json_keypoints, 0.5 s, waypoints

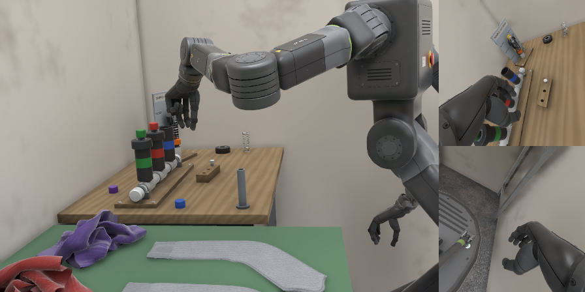R 59 -280 477, 0 0 -100, 100 0 0, 40, tips 15 20 124, 21 74 126, 4 75 125, -12 75 122, -28 77 109. L 465 273 976, 1 0 -100, -87 50 -1, 32, tips 15 -24 125, 24 -71 125, 6 -71 125, -10 -40 66, -21 -39 59. Base. Camera -281 1353 1180, 51 -84 -20, -86 -51 -6
{"right": {"points": [58.7, -280.4, 597.1, 29.4, -280.2, 477.0, 89.0, -280.2, 477.2], "thumb": [15.0, 19.8, 124.4], "index": [21.0, 74.4, 125.6], "middle": [4.1, 74.5, 125.3], "ring": [-12.4, 74.9, 121.8], "little": [-27.7, 76.9, 109.2]}, "left": {"points": [463.7, 273.3, 1096.1, 442.4, 286.2, 975.8, 487.7, 260.3, 976.4], "thumb": [14.8, -23.5, 124.6], "index": [23.8, -70.7, 125.2], "middle": [6.3, -70.6, 124.9], "ring": [-9.8, -40.0, 66.0], "little": [-21.1, -39.3, 59.3]}, "base": [0.0, 0.0, 0.000]}

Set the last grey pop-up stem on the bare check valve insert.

{"right": {"points": [58.8, -280.3, 597.2, 29.3, -280.1, 477.1, 89.0, -280.1, 477.2], "thumb": [15.1, 19.5, 124.4], "index": [21.0, 74.5, 125.6], "ring": [-12.5, 74.7, 121.7], "little": [-27.6, 76.8, 109.2]}, "left": {"points": [291.4, 367.6, 1070.6, 269.1, 380.3, 950.6, 314.4, 354.9, 950.7], "thumb": [14.9, -23.5, 124.7], "index": [23.8, -70.6, 125.2], "middle": [7.0, -70.5, 125.3], "ring": [-9.9, -40.0, 66.2], "little": [-21.6, -39.3, 58.8]}, "base": [0.1, -0.1, 0.000]}
